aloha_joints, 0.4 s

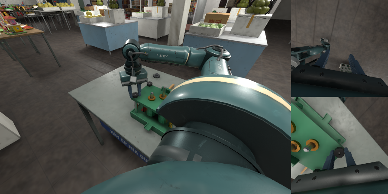R joints 71 83 -65 119 -89 96 71, 362 -377 963, 0 0 -100, 58 81 0, 30. L joints 89 88 -60 124 107 -114 -49, 299 381 1077, 0 1 -100, 100 2 0, 60. Torso joints 374. Base. Head -54 41. Camera 79 -69 1309, 44 -61 -66, -81 -58 0
[1.557, 1.534, -1.049, 2.166, 1.866, -1.998, -0.857, 0.55, 1.240, 1.442, -1.138, 2.073, -1.559, 1.681, 1.244, 0.27, 0.374, 0.000, 0.000, 0.000, -0.949, 0.719]

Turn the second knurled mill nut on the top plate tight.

[1.557, 1.534, -1.048, 2.166, 1.866, -1.998, -0.857, 0.55, 1.229, 1.443, -1.128, 2.079, -1.560, 1.681, 1.554, 0.00, 0.374, 0.000, 0.000, 0.000, -0.948, 0.719]
